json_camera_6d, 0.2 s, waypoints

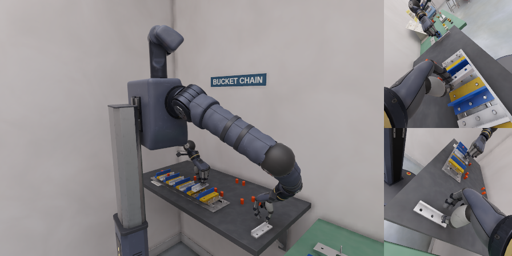R 310 391 972, 0 98 21, -62 -17 76, 18, tips 15 30 124, 24 63 125, 7 64 125, -10 40 66, -22 40 59. L 54 310 1275, 6 99 14, -67 -7 74, 0, tips 16 -38 125, 23 -55 125, 9 -53 126, -10 -43 56, -22 -41 51. Base. Camera 617, -2 -98 -18
{"right": {"position": [0.310, 0.391, 0.972], "rotation": [-0.782, 0.130, -0.610, -0.624, -0.170, 0.763], "gripper": 0.018, "thumb": [0.015, 0.030, 0.124], "index": [0.024, 0.063, 0.125], "middle": [0.007, 0.064, 0.125], "ring": [-0.010, 0.040, 0.066], "little": [-0.022, 0.040, 0.059]}, "left": {"position": [0.054, 0.310, 1.275], "rotation": [-0.743, 0.138, -0.655, -0.667, -0.069, 0.742], "gripper": 0.000, "thumb": [0.016, -0.038, 0.125], "index": [0.023, -0.055, 0.125], "middle": [0.009, -0.053, 0.126], "ring": [-0.010, -0.043, 0.056], "little": [-0.022, -0.041, 0.051]}, "base": [0.000, 0.000, 0.000]}

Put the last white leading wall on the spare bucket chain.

{"right": {"position": [0.310, 0.391, 0.972], "rotation": [-0.782, 0.130, -0.609, -0.623, -0.169, 0.764], "gripper": 0.018, "thumb": [0.015, 0.031, 0.124], "index": [0.024, 0.063, 0.125], "middle": [0.007, 0.064, 0.125], "ring": [-0.010, 0.040, 0.065], "little": [-0.022, 0.040, 0.059]}, "left": {"position": [0.054, 0.320, 1.276], "rotation": [-0.749, 0.129, -0.650, -0.661, -0.068, 0.748], "gripper": 0.000, "thumb": [0.017, -0.063, 0.114], "index": [0.021, -0.046, 0.121], "middle": [0.005, -0.038, 0.117], "ring": [-0.010, -0.043, 0.055], "little": [-0.021, -0.041, 0.051]}, "base": [0.000, 0.000, 0.000]}
